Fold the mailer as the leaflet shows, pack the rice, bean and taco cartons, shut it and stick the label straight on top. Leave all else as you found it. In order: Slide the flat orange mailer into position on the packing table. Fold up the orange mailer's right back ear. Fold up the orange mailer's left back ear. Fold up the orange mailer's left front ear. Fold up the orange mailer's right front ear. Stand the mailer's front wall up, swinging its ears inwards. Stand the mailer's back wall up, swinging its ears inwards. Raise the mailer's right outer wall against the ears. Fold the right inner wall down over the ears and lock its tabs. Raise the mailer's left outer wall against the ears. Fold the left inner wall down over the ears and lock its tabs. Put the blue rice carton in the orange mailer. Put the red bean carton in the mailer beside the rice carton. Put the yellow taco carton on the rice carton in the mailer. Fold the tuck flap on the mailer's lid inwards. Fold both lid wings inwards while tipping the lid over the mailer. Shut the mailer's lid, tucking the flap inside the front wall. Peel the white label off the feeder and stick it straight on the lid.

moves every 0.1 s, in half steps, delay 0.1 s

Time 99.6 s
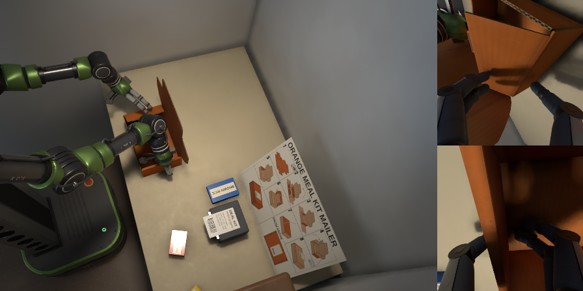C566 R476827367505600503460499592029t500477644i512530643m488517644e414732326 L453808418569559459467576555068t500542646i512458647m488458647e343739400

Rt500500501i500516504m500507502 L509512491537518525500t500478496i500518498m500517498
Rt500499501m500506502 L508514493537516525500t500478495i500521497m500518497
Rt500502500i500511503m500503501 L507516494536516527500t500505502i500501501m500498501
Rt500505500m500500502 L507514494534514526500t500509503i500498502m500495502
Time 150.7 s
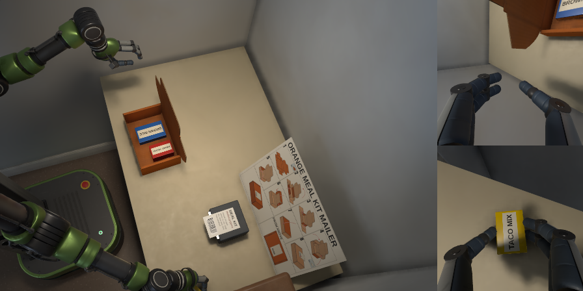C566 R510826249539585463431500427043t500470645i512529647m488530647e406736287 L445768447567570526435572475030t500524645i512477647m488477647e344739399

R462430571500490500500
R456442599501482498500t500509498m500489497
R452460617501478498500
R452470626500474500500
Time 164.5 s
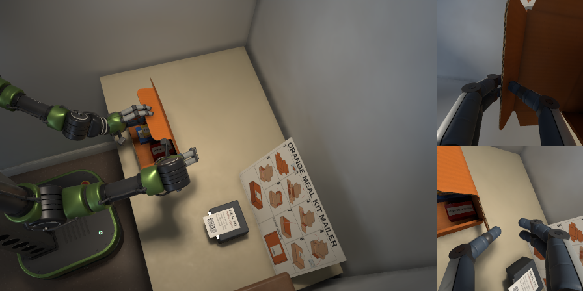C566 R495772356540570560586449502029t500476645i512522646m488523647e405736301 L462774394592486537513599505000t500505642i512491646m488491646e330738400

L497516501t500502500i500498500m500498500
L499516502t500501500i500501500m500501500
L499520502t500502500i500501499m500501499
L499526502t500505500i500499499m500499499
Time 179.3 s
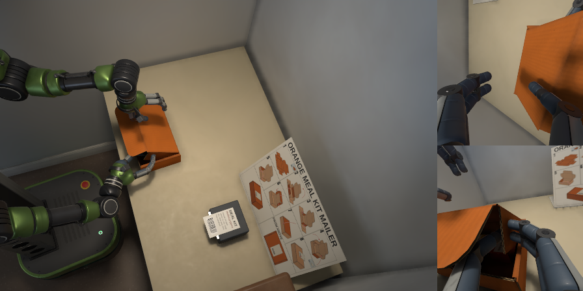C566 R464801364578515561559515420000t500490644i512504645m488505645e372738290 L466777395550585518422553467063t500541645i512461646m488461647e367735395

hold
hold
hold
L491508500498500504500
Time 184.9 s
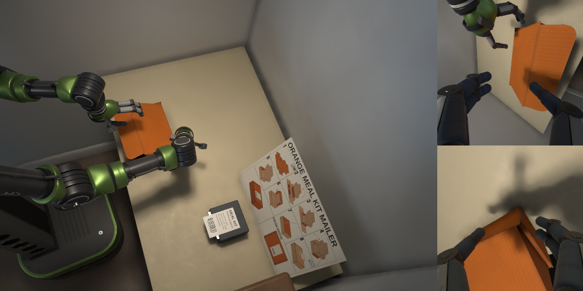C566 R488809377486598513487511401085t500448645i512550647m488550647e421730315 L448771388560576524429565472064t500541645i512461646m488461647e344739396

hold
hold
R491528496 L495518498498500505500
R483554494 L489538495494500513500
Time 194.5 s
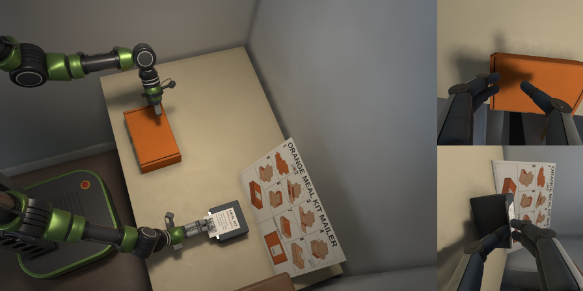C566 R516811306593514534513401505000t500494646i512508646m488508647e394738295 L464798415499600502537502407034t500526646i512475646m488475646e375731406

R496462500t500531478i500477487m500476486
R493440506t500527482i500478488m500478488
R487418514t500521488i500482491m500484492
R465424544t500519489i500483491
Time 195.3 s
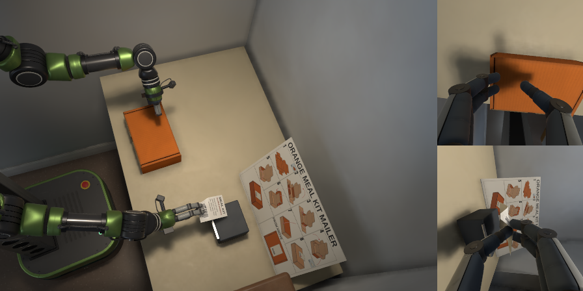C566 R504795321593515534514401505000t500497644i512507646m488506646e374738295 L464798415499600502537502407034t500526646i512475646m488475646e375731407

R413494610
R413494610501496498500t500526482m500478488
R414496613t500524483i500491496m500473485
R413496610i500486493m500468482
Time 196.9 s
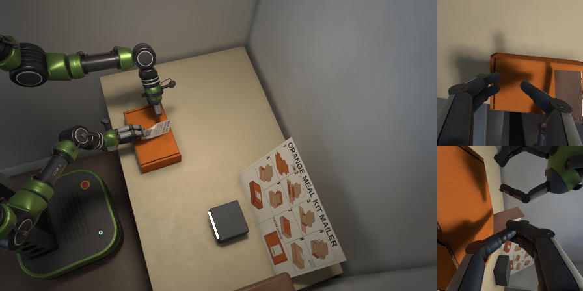C566 R454796386592514536513401506000t500501642i512502643m488501644e383739289 L464798415499600502537502407034t500526646i512475646m488475646e375731407

hold
hold
hold
hold
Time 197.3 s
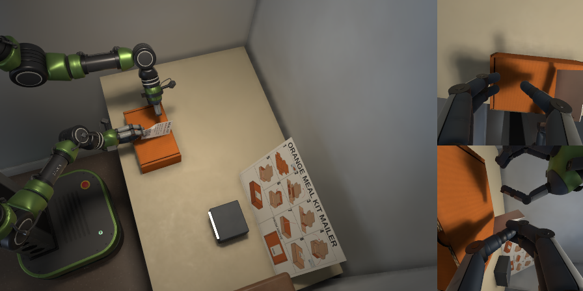C566 R454796386592514537513401505000t500501642i512502643m488501644e383739289 L464798415499600502537502407034t500526646i512475646m488475646e375731407

R498496499490498493500
R496494498480496487500
R496492498473496481500
R497492497471496481500
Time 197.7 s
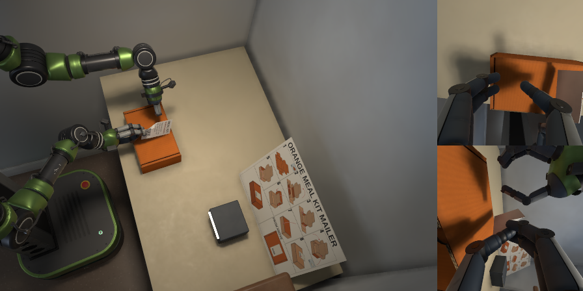C566 R454795386592512537507401514000t500501642i512502643m488501644e384739290 L464798415499600502537502407034t500526646i512475646m488475646e375731407

R499494497470496480500
R499496497470496480500
R499498497470496480500
R499498497470496480500
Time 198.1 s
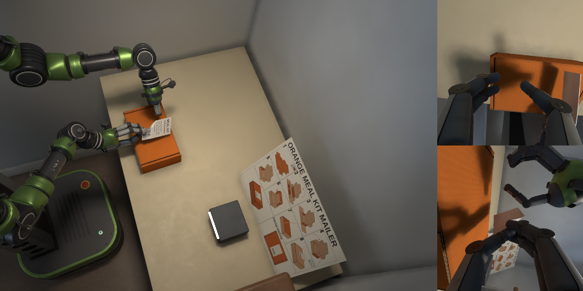C566 R454794386592508538495405532000t500501642i512502643m488501644e385739293 L464798415499600502537502407034t500526646i512475646m488475646e375731407

R497500497470496480500
R496500498470496480500
R497502497470496480500
R498500499470496480500
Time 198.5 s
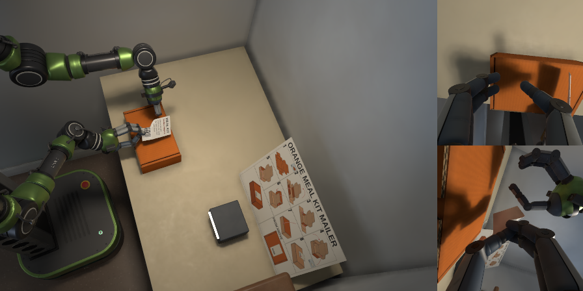C566 R454794386592504539483414548000t500501642i512502643m488501644e385739296 L464798415499600502537502407034t500526646i512475646m488475646e375731407

R499502497470496480500
R499502497471496481500
R499502497471496481500
R497502497471496481500
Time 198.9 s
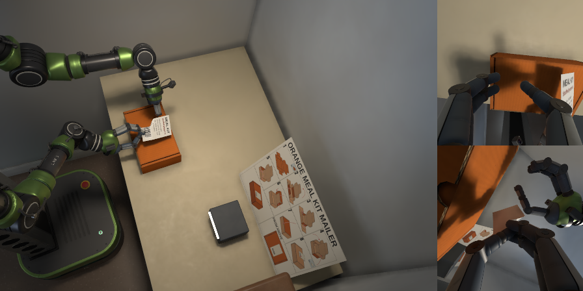C566 R454795385591500541473426561000t500501642i512502643m488501644e386739299 L464798415499600502537502407034t500526646i512475646m488475646e375731407

R497502497470498480500
R497502497470498480500
R499502497469496482500
R499504497469496482500
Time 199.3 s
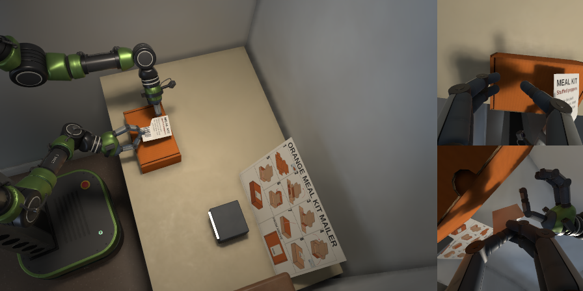C566 R454795385590497543464442573000t500501642i512502643m488501644e386738303 L464798415499600502537502407034t500526646i512475646m488475646e375731407

R499504497470496480500
R498504499470496480500
R497502497471496481500
R497502497471496481500
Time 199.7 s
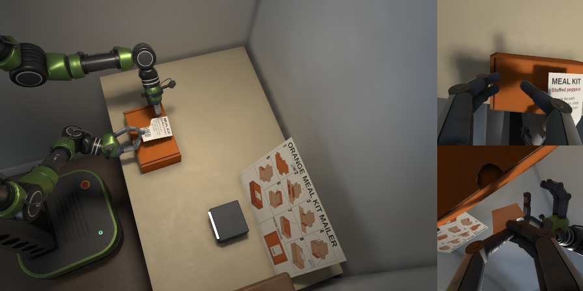C566 R454796385589495546456461581000t500501642i512502643m488501644e387738307 L464798415499600502537502407034t500526646i512475646m488475646e375731407

R497502497471496481500
R499502497471496481500
R499502497480498487500
hold
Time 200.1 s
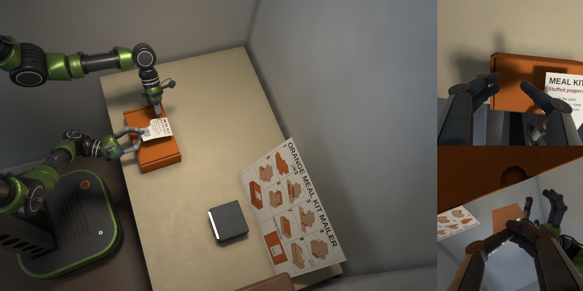C566 R454797385587494549451479585000t500501642i512502643m488501644e387738310 L464798415499600502537502407034t500526646i512475646m488475646e375731407

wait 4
R499500497
hold
hold
R497506497497500507500
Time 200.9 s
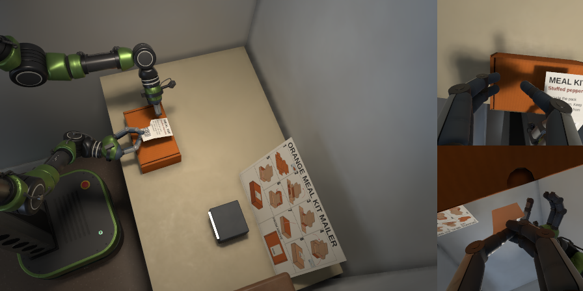C566 R454797384587493549451480585000t500501642i512502643m488501644e387738310 L464798415499600502537502407034t500526646i512475646m488475646e375731407

R495512496493500516500
R495514496490498522500
R495512498489500524500
R495512498489500524500
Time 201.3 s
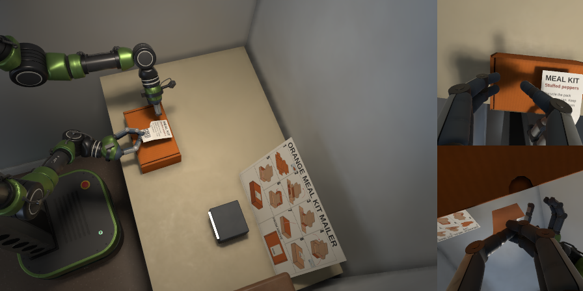C566 R454799384587505549453480586000t500501642i512502643m488501644e387738306 L464798415499600502537502407034t500526646i512475646m488475646e375731407

R495510498491500525500
R495508498491500525500
R496506498491500525500 L501498494
R496506498489500524500 L511498470
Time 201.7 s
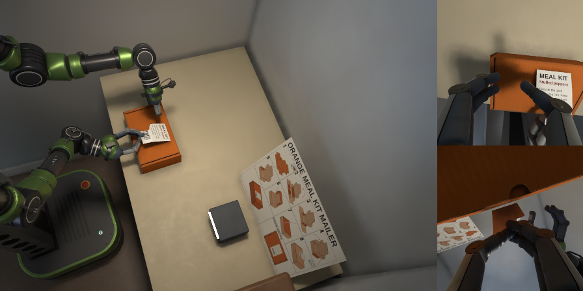C566 R453801384585520548456478587000t500501642i512502643m488501644e386739301 L464798415499600502537502407034t500526646i512475646m488475646e375731406

R497504497489500524500 L524496441
R497504497491500525500 L532498420
R497502497491500525500 L535502413
R498502499491500525500 L531510417
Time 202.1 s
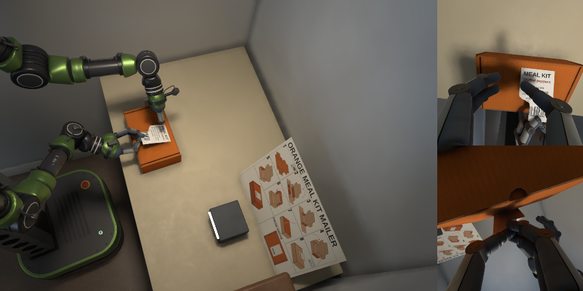C566 R453803383581535547459477588000t500501642i512502643m488501644e386739298 L469798403499600502537502407034t500526646i512475646m488475646e378730403

R497500501490500522500 L528518427
R498500499493500515500 L518530451
R498500499 L508540473
L500540489
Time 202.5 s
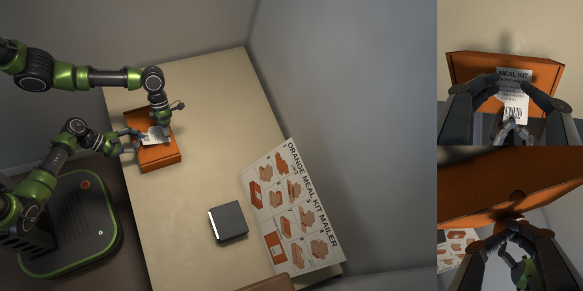C566 R452803383577545545462476589000t500501642i512502643m488501644e385739297 L473803394499600502537502407034t500526646i512475646m488475646e382729401

L497534497
L496528498
L496524498
L498516499
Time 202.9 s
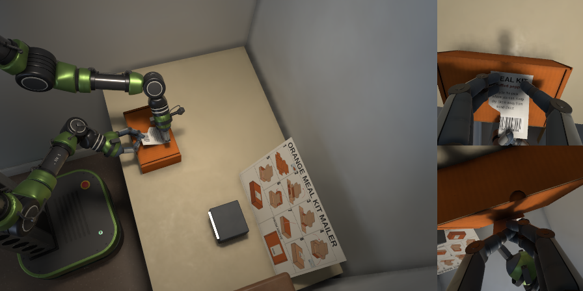C566 R452803383577545545462476589000t500501642i512502643m488501644e385739297 L473808393499600502537502407033t500525645i512475646m488475646e384728401

L497510501
hold
Lt500503501
hold
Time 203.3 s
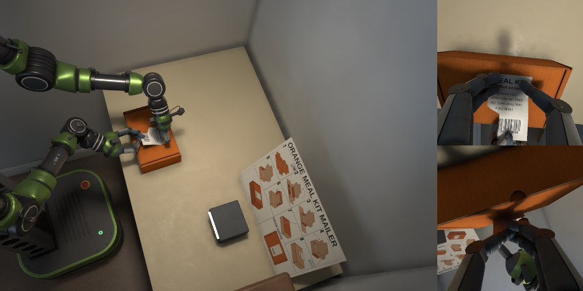C566 R452803383577545545462476589000t500501642i512502643m488501644e385739297 L473808393500600501537501407032t500525645i512475646m488475646e384728401

Rt500523484
Rt500515490i500489494m500490493 L497508503502500501500t500504501
Rt500499499i500502500m500502499 Li500499500
Rt500487503i500510503m500511502 Li500499501
Rt500484504i500512504m500512503 L497508501m500500501
Rt500482505i500512504m500513504 Lt500504502i500498501
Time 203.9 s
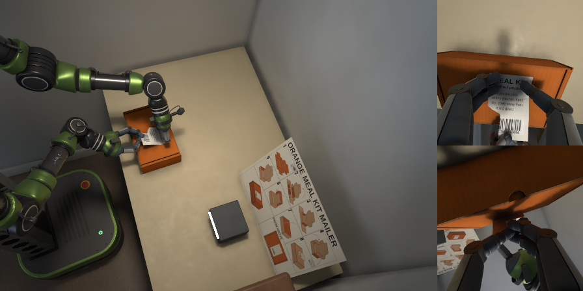C566 R452803384577545545462476589000t500494643i512509646m488508645e385739297 L473808393500600501537501407034t500526645i512476646m488475647e384728401

R499498497t500485504i500505501m500511503
Rt500490503i500501500m500506502
Rt500488502i500503500m500504500 Lm500500499
Rt500490501i500504500
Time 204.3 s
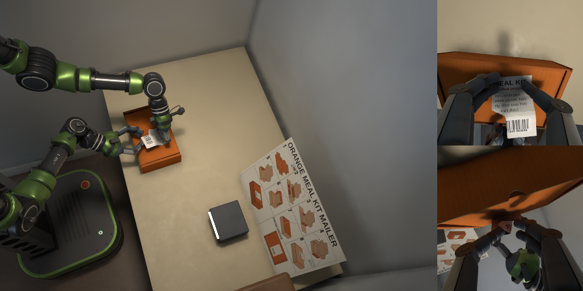C566 R452803384577545545462476589018t500480646i512515647m488517648e385739297 L473808393500600501537501407035t500527646i512474647m488475647e384728401

Rt500492500m500501499
Lt500501500i500501499
Rt500495499i500504500m500503500 Lm500499501
Rt500496499
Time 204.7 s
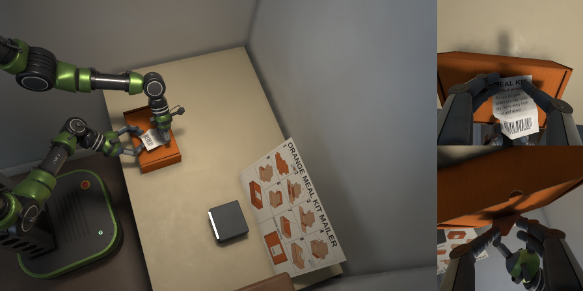C566 R452803384577545545462476589027t500474646i512519647m488519647e385739297 L473808393500600501537501407035t500527646i512475646m488476646e384728401

Rt500497500
Rt500499500
Rt500502499i500498499m500498499 Lm500498502
Rt500508498i500494498m500494498 Lt500500501
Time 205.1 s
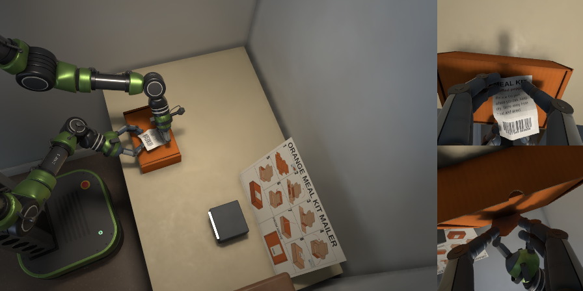C566 R452803383577545545462477589030t500474645i512521647m488520647e385739297 L473808393500600501537501407035t500527645i512475646m488475646e384728401

R500498500t500512497i500491497m500491497 Lt500500501
Rt500500501i500502501m500503501
Rt500499501i500502501m500503501 Lm500501500
Rt500502500i500501500m500501500
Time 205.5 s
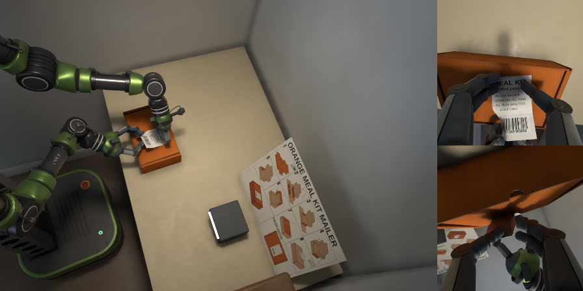C566 R452803383577545545462476589022t500479644i512518646m488518646e385739297 L473808393500600501537501407035t500526646i512475646m488474647e384728401

Ri500498499m500497499 Lt500501500
R499498502t500502500i500499500m500499500
Rt500499500i500501500m500501500
Rt500497501i500502501m500502501 Lm500501499
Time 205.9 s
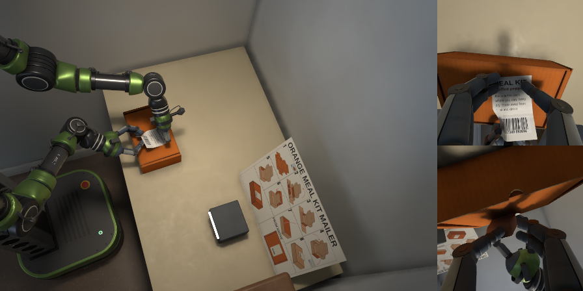C566 R452803384577545545462476589018t500482644i512517646m488517646e385739297 L473808393500600501537501407035t500527645i512475646m488474647e384728401

Rm500502501
Rt500498501i500502501m500502501 Lt500500501
Rm500502500
R497500501t500498500i500502500 L496508500502502501500
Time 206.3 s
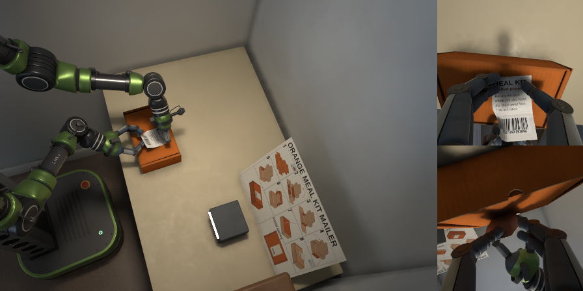C566 R452803384577545545462476589022t500480645i512519647m488519646e385739297 L473808393500600501537501407034t500526645i512475646m488475646e384728401

R498500504 L496508500502504501500
R496500509t500499500 L497508501501508503500
R494500513 L497508503501514503500
R493500516 L498508504501518503500
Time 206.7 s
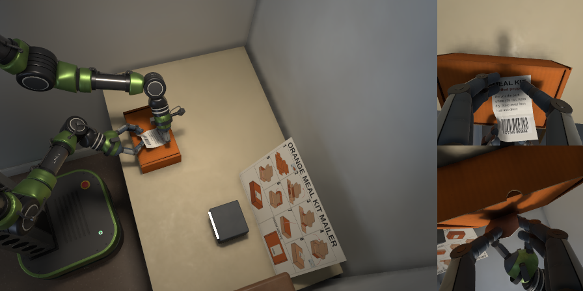C566 R452803385577545545462476589025t500478645i512520646m488520646e386739299 L474808393500600501533500406034t500526645i512475646m488475646e385727401

R493500516 L499508502502520501500
R492498514t500501500i500499500 L499508502502518501500
Rt500499500i500501500m500501500 L497508501504514502500
hold
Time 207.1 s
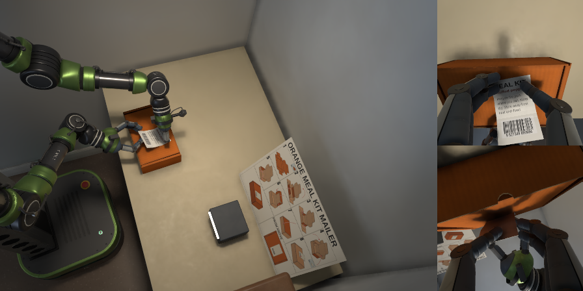C566 R451803387577545545462477589025t500478645i512520646m488520646e386739301 L474808393501600500523500403033t500525645i512475646m488475646e388725402

R500500500 L496508500503504503500t500502501m500499501
hold
hold
Lt500503500
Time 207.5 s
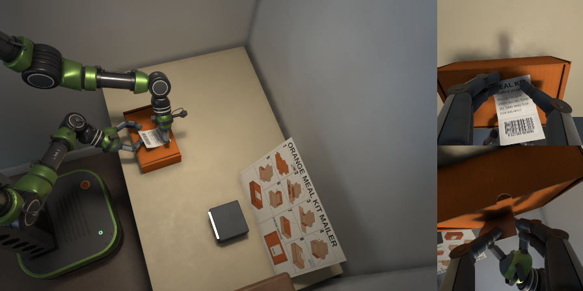C566 R451803387577545545462476589027t500477645i512521646m488521646e386739301 L474808393500600501522501402034t500526645i512475646m488475646e389725402

hold
R502500496498498499500
R504502491496496498500 Lt500503501
R507502484495494498500
R512502479
R513500475
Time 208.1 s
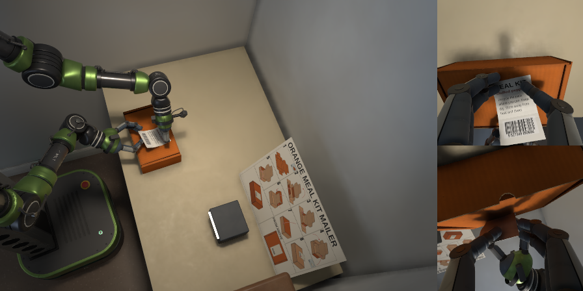C566 R452803386576545546459479589027t500477645i512521646m488521646e386739299 L474808393500600501522501402034t500526645i512475646m488476646e389725402

R515500476
R515500476502502501500m500501500 Lt500503502
R516500474 Lm500498501
R514500473504502502500t500497500i500503500m500503500
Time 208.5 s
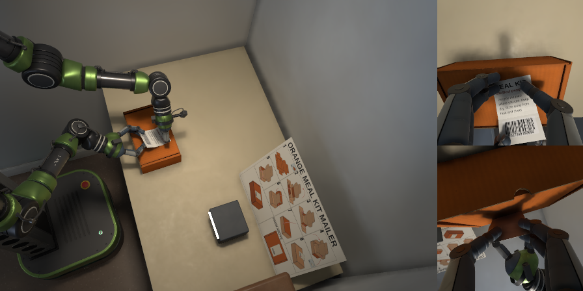C566 R455804382576546546459479589027t500477645i512521646m488521646e385739296 L474808393500600501522501402034t500526645i512475646m488475647e389725402

R514500473504504502500
R513500475502502501500t500496500i500504500m500504500 Lt500504501
R512498479497498497500 L496508500504500502500
R511498485492492494500 L496506500505500502500
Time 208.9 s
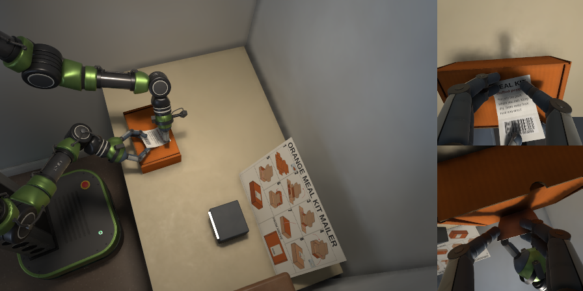C566 R457804378576546546461477589034t500474645i512525647m488525646e384739292 L474808393500600501522501402033t500525646i512475646m488475647e389725402

R507496494488488492500 L494506499507500503500t500505501m500498500
R504496500488486492500t500502500i500498500m500499500 L494504499507500503500m500499500
R502496501488486492500t500505499i500495499m500496499 L494504499507500503500m500501499
R500496500488486492500t500501500i500499500m500499500 L495504498507502503500
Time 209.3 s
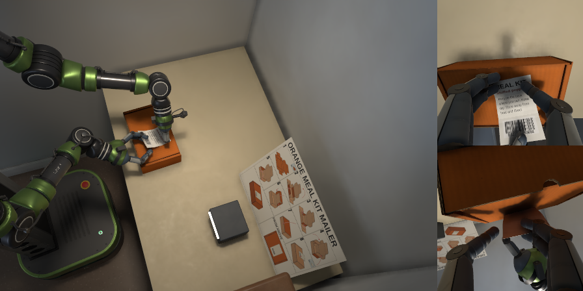C566 R459803377575545548454484587034t500474645i512525646m488525646e384739291 L474808394499600504522504402035t500527646i512475646m488474647e389725401

R500496500488486492500i500501500m500501500 L495502498507502503500m500501500
R500496500490488493500t500498501 Lt500503501
R500498500 L495504498505500504500
Ri500501500
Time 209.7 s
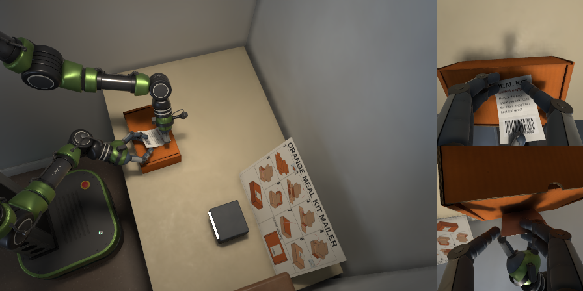C566 R459803377573546551447492584034t500474645i512524646m488525646e383739290 L474808393498600507521507402035t500527646i512475646m488475647e389725400

hold
Lt500503501
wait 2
R497498501500502500500 L494504499502498501500
R497498503500504500500 L494504499502494501500
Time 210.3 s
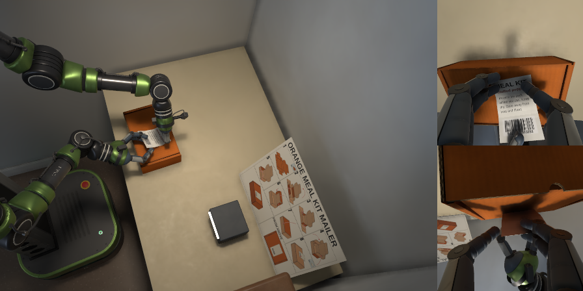C566 R459803377573546551446493584035t500474646i512525646m488525646e383739290 L474808393497600508521508403035t500527646i512475646m488475647e390724400

R495498506500508500500 L494504499502492501500
R494500508500512500500 L492504499500488500500
R493500510500514500500 L492504499500484500500t500502501
R493500510500516500500 L492504499500482500500
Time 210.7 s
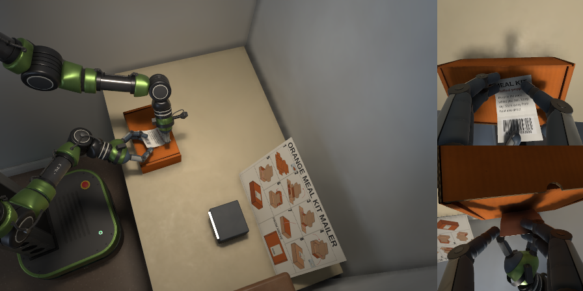C566 R458803378575546547451493587035t500474646i512525646m488525646e384739293 L474808393497600508526508404035t500527646i512475646m488475647e388726400

R493500510500516500500 L492504499501482503500
R493500510500516500500 L492504499501482503500t500502500
R495498511500514500500 L492504499502484501500
R496498509500512500500 L492504499502486501500
